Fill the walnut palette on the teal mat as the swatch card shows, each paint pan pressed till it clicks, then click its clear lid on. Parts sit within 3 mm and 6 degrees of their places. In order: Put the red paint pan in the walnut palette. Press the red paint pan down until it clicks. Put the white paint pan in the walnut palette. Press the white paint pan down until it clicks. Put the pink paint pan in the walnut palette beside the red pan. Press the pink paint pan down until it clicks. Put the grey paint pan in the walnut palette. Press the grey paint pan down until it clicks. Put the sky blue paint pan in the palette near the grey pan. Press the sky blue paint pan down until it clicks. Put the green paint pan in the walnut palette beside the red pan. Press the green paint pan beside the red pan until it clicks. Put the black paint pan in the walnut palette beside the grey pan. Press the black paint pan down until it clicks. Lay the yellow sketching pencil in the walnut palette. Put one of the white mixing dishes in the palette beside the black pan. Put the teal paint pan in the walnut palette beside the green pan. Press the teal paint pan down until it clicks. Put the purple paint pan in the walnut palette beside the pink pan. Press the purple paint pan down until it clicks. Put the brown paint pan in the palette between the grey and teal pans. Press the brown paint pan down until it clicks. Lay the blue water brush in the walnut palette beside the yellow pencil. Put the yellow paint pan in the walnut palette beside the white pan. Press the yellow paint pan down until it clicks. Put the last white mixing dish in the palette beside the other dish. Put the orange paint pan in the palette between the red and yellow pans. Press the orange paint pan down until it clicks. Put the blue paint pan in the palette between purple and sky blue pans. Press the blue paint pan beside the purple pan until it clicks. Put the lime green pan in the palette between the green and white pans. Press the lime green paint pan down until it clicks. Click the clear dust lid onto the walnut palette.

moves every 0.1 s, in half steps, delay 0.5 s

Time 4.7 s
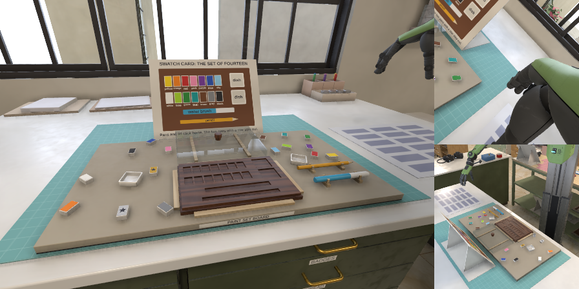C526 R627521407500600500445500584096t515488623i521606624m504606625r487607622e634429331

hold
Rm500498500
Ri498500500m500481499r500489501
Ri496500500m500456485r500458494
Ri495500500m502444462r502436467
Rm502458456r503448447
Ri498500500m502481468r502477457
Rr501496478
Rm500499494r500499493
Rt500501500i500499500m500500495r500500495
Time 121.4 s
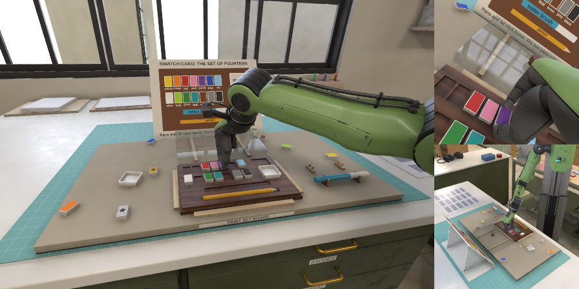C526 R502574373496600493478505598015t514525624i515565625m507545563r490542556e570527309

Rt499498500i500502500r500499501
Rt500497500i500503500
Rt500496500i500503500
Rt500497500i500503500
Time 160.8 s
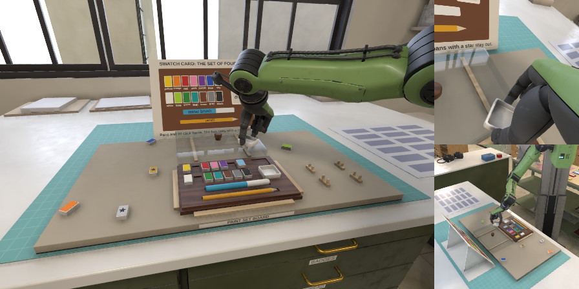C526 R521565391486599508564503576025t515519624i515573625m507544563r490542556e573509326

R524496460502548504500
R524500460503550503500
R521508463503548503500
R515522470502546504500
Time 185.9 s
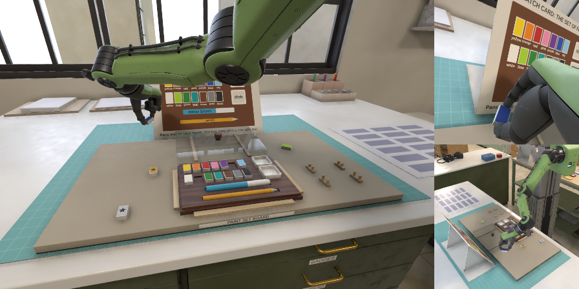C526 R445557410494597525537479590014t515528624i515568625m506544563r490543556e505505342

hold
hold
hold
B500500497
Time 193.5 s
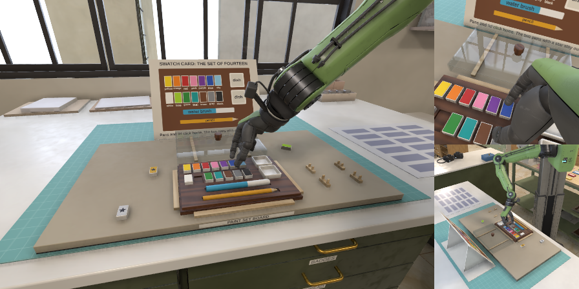C526 R510568368464592483485513598022t515522624i514574626m506543574r490540566e584470351

hold
hold
hold
R497498513498480496500t500498500i500501499
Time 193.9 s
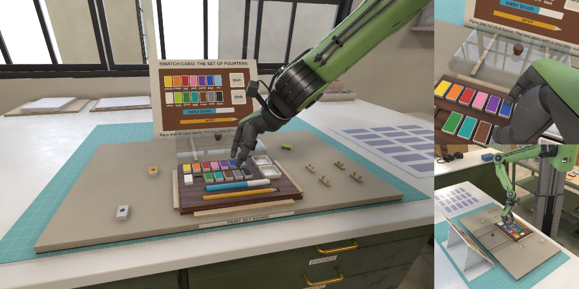C526 R510568368464592482485513598022t515522624i515573626m506543574r490540566e584469352

R495498525498460490500
R495498537495450490500i500501500
R498498543494452492500
R503492552494454495500
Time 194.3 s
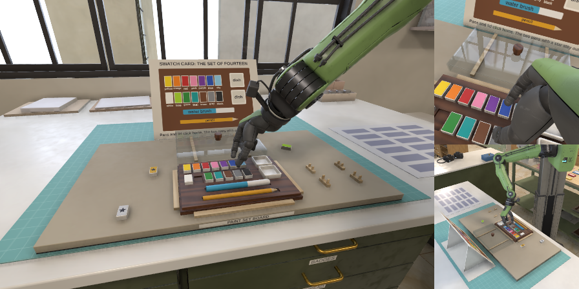C526 R511568368464592482485513598022t515522624i515573626m506543574r490540566e584469352

R515488560497456497500
R534486568500458500500
R558488573504462498500
R579492570507468498500
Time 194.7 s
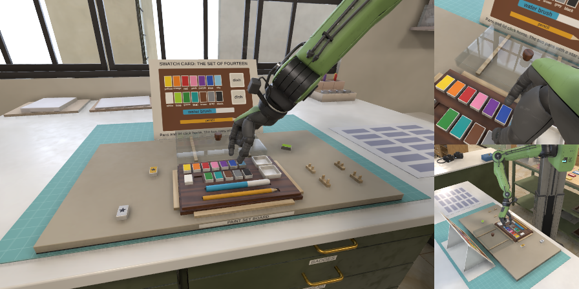C526 R510568372473593474464516592024t515520624i515574625m506543574r490540566e577462357

R592498562511472496500
R599502553515476497500
R603506546520478496500
R604514538525478495500
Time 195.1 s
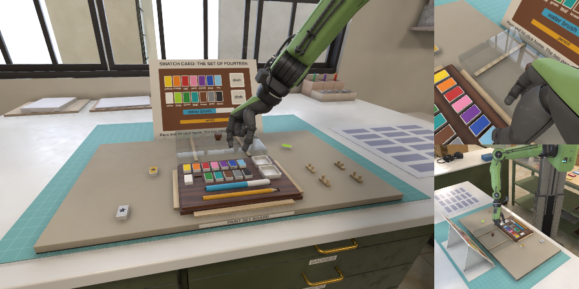C526 R514566384486593465438519576024t515520624i515574626m506543574r490540566e570457360

R599522532531476497500
R578532522535476499500
R554538514537478500500
R527542505534480500500
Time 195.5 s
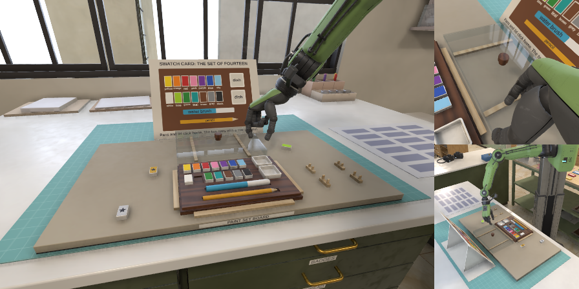C526 R532565397495595470423515562024t515520624i515574626m506543574r490540566e575460358

R510542501528486501500
R501528498517492501500
hold
hold
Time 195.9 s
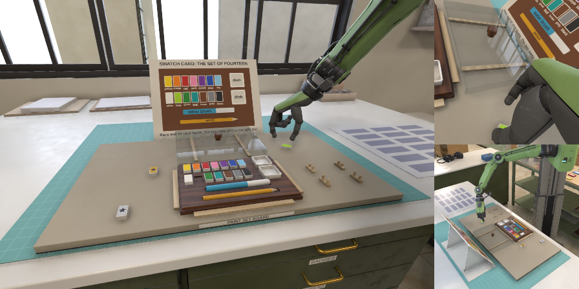C526 R552570405500599489414505551024t515520624i515574626m506543574r490540566e583468352

hold
Rt500508500i500494500
Rt500510500
Rt500504500i500494500
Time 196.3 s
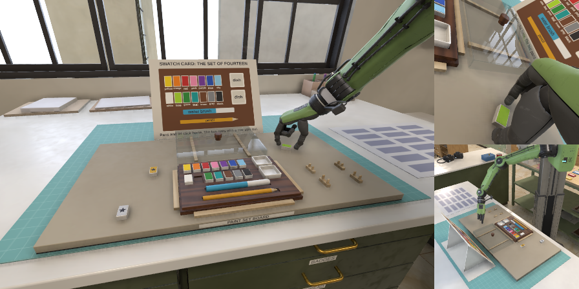C526 R555577406499600509409495542024t515520624i515574626m506543574r490540566e588477346

Rt500503500i500494500
Ri500495499
Rt501508498i501492498m500500498r500500498
Rt502513497i502489497m500500497r500500497
Ri502489497m500500497
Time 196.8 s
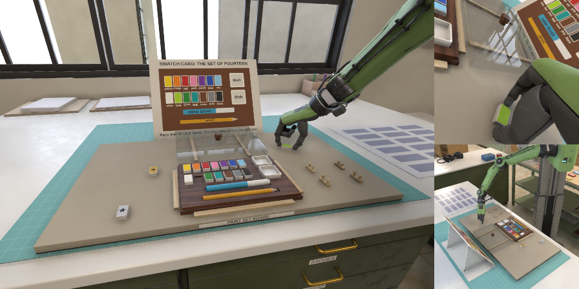C526 R555578406499600509409495541017t515525624i515570626m506543574r490540566e588478346

Rt501513497i502487497m500500497r500500497
Rm500500497r500500497
Rm500500497
Rm500500497r500500497
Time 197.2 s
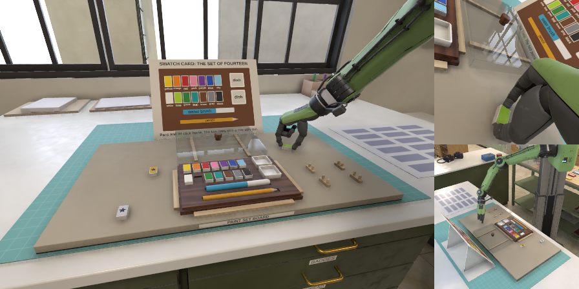C526 R555577406499600509409495541014t515527624i515567625m506543573r490540565e588478346

hold
R500494500m500500497r500501497
R500482500e500482500
R500466500m500500497r500501498e500466500
R498456499e500456500
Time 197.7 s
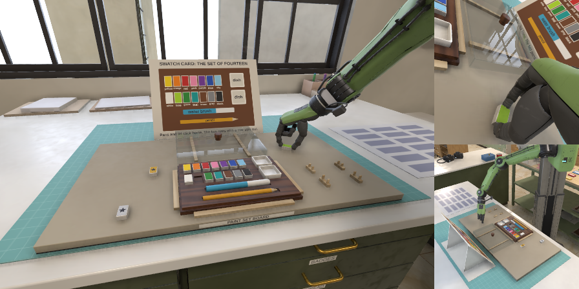C526 R555577406499600509409495542013t515527624i516567626m506544568r490540560e588478346

R500456497e501456498
R500468497m500501499r500501499e501468498
hold
hold
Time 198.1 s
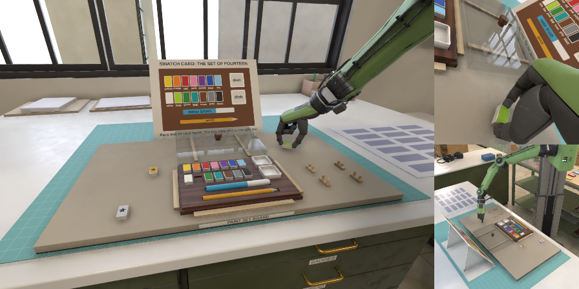C526 R555575407499600509409495541014t515527624i516567626m506544565r490541557e588476346

hold
hold
hold
R455494491496510499500
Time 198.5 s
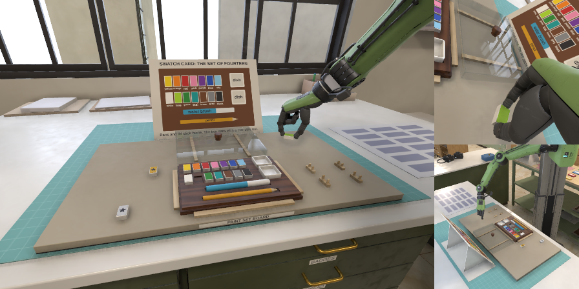C526 R555568406499600509409495541014t515527624i516567626m506544563r490542556e588468346

R410490479491520495500
R384490467491524498500
R390492459494524500500
R397494449498526506500
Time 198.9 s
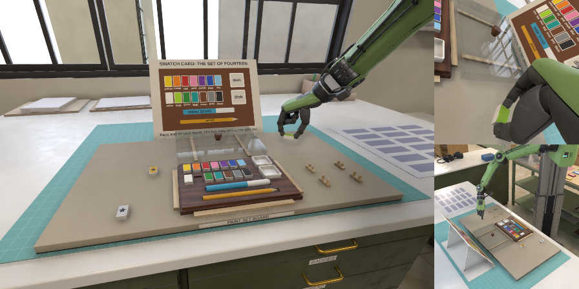C526 R555568406499600509409495541014t515527624i516567626m506545563r490543556e588468346

R406496438499526507500
R412500428501528511500
R416502423501530514500
R420502419498532514500
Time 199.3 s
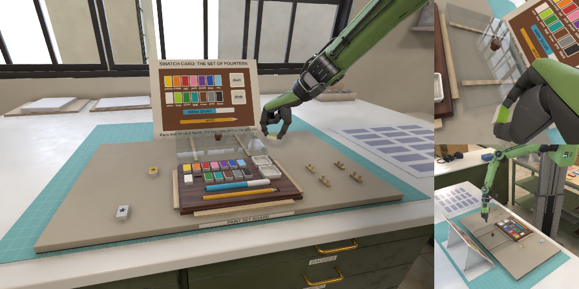C526 R538567401501600504415498553014t515527624i516567626m506545563r490543556e585463350

R424500417497534513500t502514497i501488497
R424500417494538510500
R424502420492540506500
R427504428487542502500
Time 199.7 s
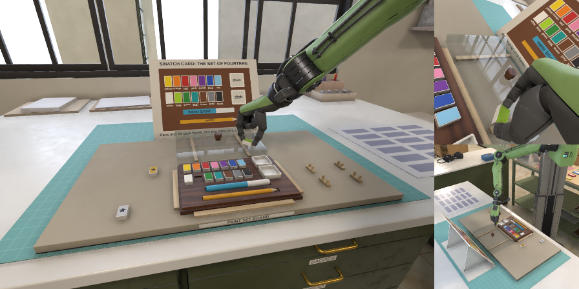C526 R519566388496600504428494569014t515527624i516567626m506545563r490543556e585465349

R432508437484544497500
R444516452481542492500
R453522465481538489500
R474516481487524491500
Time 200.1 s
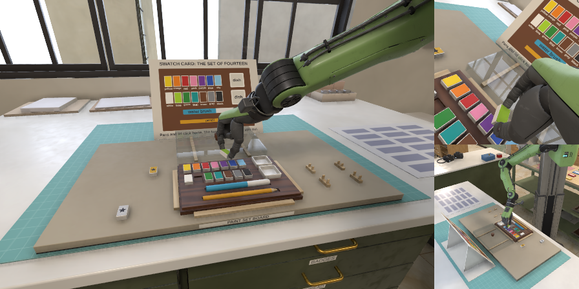C526 R503566371488599504448491585014t516528624i515567626m506545563r490543556e587482338

R491506492
R501500498498502499500
hold
R500500500
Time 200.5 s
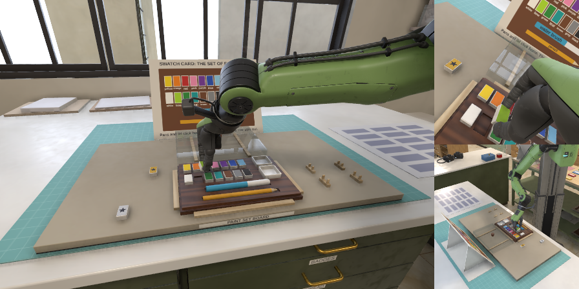C526 R490568359491599496476502597014t516528625i515567626m506545563r490543556e575504323

R500502500t500513496
R501510498500496500500
R503518497499494502500
R503520497
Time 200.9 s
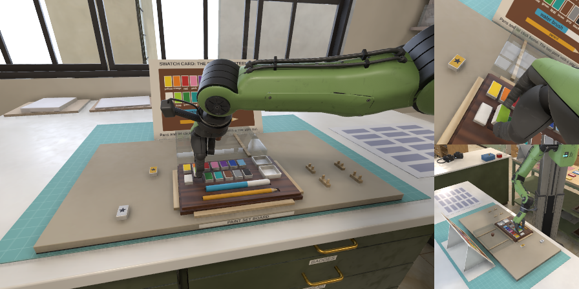C526 R488569358493599492484507598014t516528625i515567626m506545563r490543556e568509319

R500516500499498502500
R499508502
R500504503
R503502505
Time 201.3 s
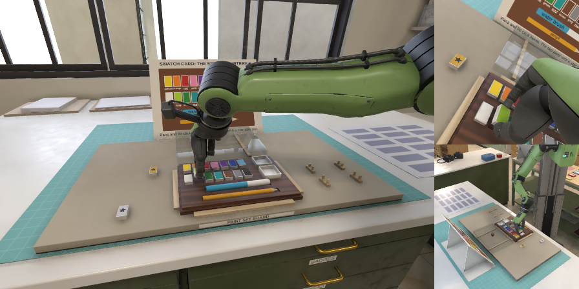C526 R488571357493599492482507598014t515528624i515567626m506545563r490543556e568510319

R503500505501500498500
R503500505
hold
hold
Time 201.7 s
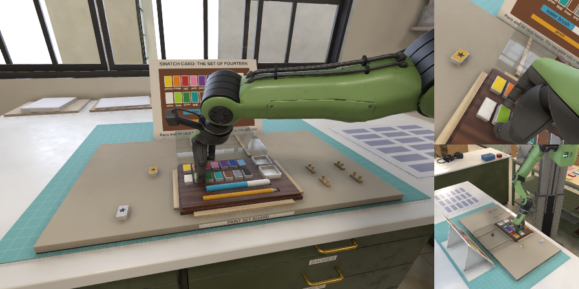C526 R488574357493599491481507598014t515528624i515567626m506545563r490543556e568510318

Rt500510498i501492498
Rt500503499i500497499
Rt500499500i500501500
Rt500498500i500502500
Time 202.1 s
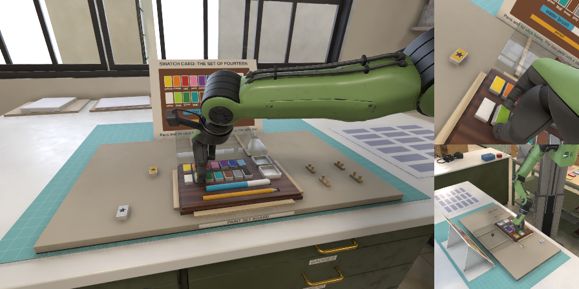C526 R488574358493599491481507598014t516526624i515566625m506545563r490543556e568510318

Rt500498500i500504500
Rt500497500i500505500
hold
hold
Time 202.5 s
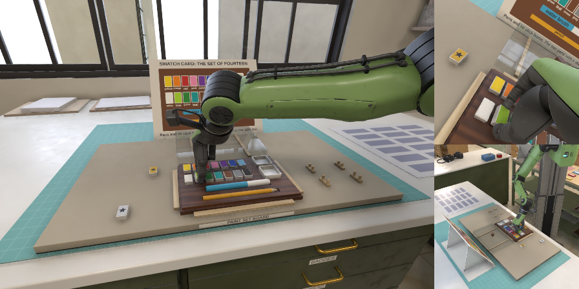C526 R488574358493599491481507598016t516525624i515566625m506545563r490543556e568510318

R500498500
R500486500502500501500t500501500i500504501
R498474496
R501476472498502509500m500500502r500499502
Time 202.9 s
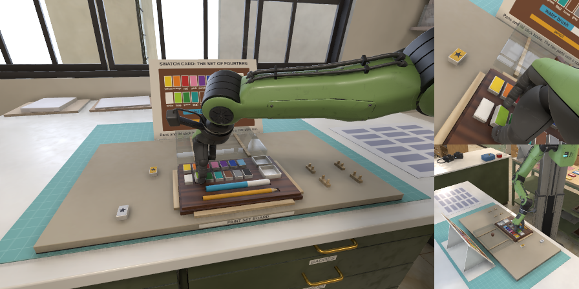C526 R489574358493599491481507598020t516522624i515569625m506545563r490543556e568510318

R503488450493502515500i500500499m500499506r500499505
R505504457m500498507r500498507
R501514483496500505500t499500500m500499507r500498506
R500524500m500500505r500499505
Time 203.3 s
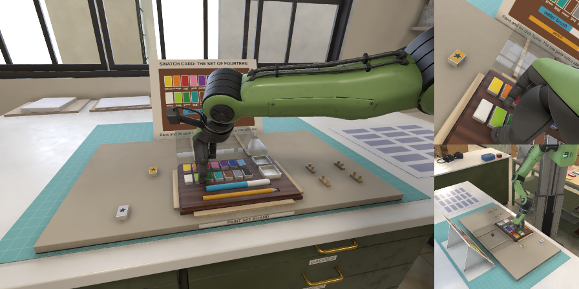C526 R489572358493599492481506598022t516521624i515572626m506545563r490543556e568509319

R499528504i500499501m500501504
R500522503i500500501r500500502
R501516498498500499500
R501496496i500504501
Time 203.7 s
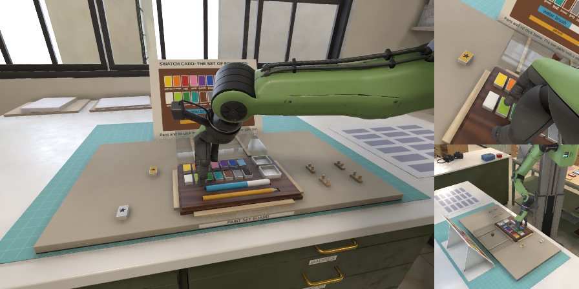C526 R489570351486598489481508598021t516522624i515573625m506543569r490541561e573509317

R502472494501502498500
R498450496504502498500i499503501
R500446494506502500500i499500500
R500466494i500499500
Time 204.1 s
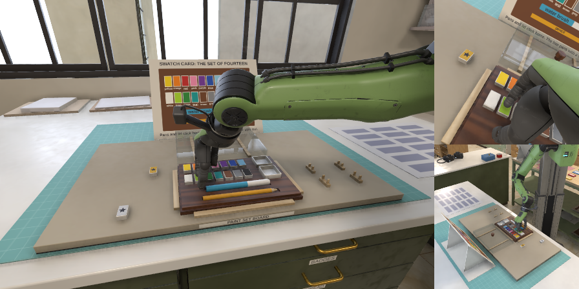C526 R489572352485598489481508598020t515522624i515569625m506544574r490540565e572509316

hold
hold
hold
hold
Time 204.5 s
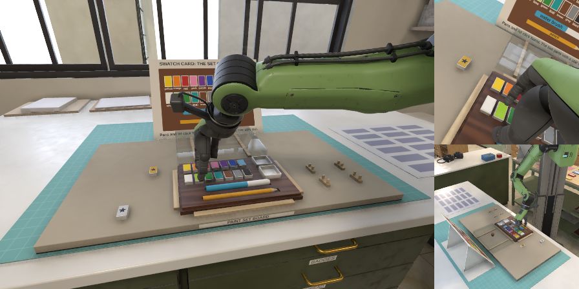C526 R489565352486599491482506598022t515522625i515574626m506544574r490540566e574508318

hold
R500498497
hold
hold
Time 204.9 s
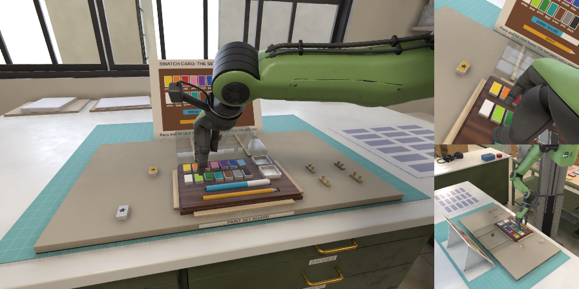C526 R489563351486599492482505598022t515522624i515573626m506544574r490540566e574507319

hold
R501500498t500499500i500501500m500500501
Rt500492501i501510501m499501509
Rt500480501i501521501m498511532
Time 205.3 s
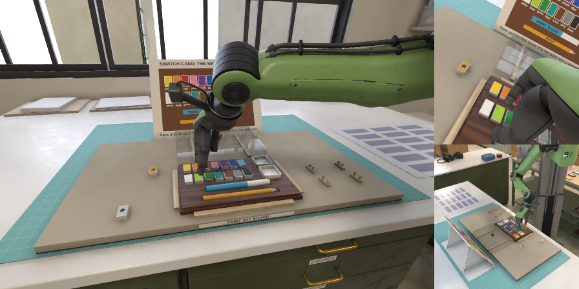C526 R489562351486599492482505598022t515522624i515573626m506544574r490540566e574507319

Rt500472500i504524500m497541548
Rt500474497i505519498m499554540
Ri507514497m502549519
Ri505508498m503528502
Rm502512499
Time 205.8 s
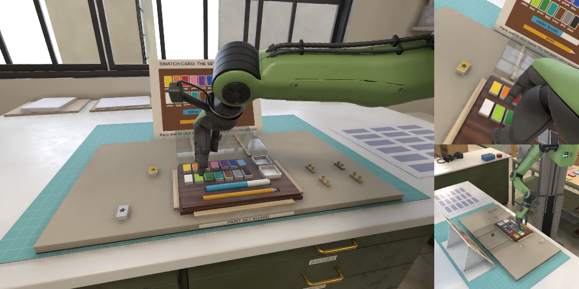C526 R489562351486599492482505598029t515518625i516578626m506544580r490540566e575507319

Rt500499500
Rm500502500
hold
hold
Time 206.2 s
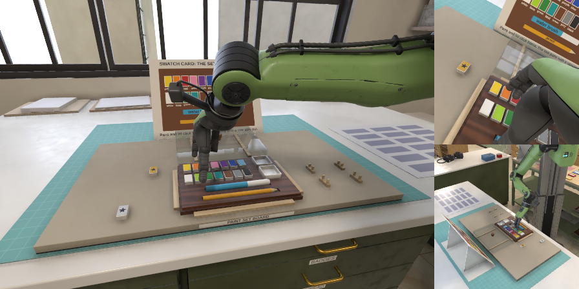C526 R489562351486599492482506598096t515489623i522603625m505598626r490540566e575507319

R501496514501508496500t500505501i500491501m500495500
R504492527502516494500t500511501i500484501m500488500
R505492541502520494500t500511501i500486501m500488500
R505494546505522494500t500513500i500488500m500488500
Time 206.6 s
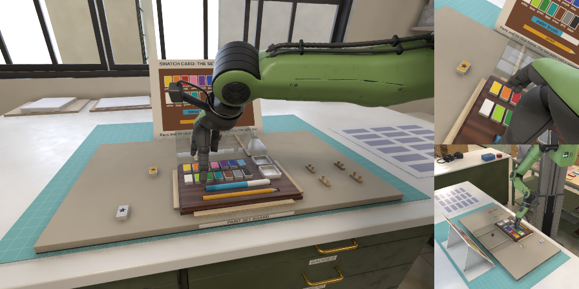C526 R489562351486599492482505598096t515488623i524606624m506606625r490540566e575507319

R507498553505522494500t500512500i500488500m500488500
R508498559506520492500t500512500i500489500m500488500
R509500563506520492500t500513500i500488500m500488500
R511500564506520492500t500511500i500495500m500488500
